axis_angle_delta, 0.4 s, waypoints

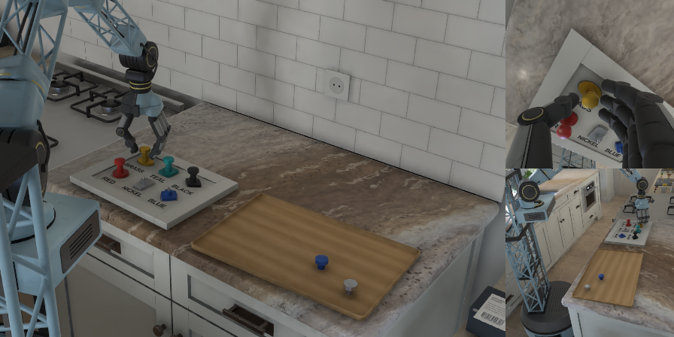R 829 98 984, 0 -1 -100, 18 -98 1, 37, tips 0 -31 176, 30 28 178, 0 29 178, -30 29 178. Camera -863 -718 1913, 85 25 -47, 29 -96 2

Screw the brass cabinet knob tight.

position: 0.0 0.0 0.0; rotation: 0.01 0.01 1.00 47.6; gripper: 3.7; thumb: 0.0 0.0 0.0; index: 0.0 0.0 0.0; middle: 0.0 0.0 0.0; ring: 0.0 0.0 0.0
